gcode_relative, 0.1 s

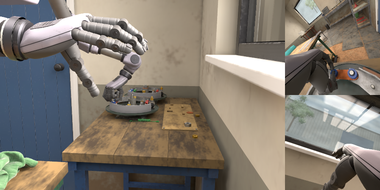R 381 -254 310, 70 26 -67, 71 -17 68, 96, tips 15 -12 123, 26 105 124, 5 106 125, -16 106 122, -40 102 103. L 188 570 66, 0 0 -100, 85 53 0, 3, tips 16 -33 107, 22 -59 109, 5 -44 74, -11 -40 66, -27 -37 60. Base. Camera 473 -675 346, -11 98 -19, 99 11 0

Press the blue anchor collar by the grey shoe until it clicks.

T2 G91 G1 X-0.8 Y-2.0 Z-3.3 A0.0 B0.0 C0.0 S4.3
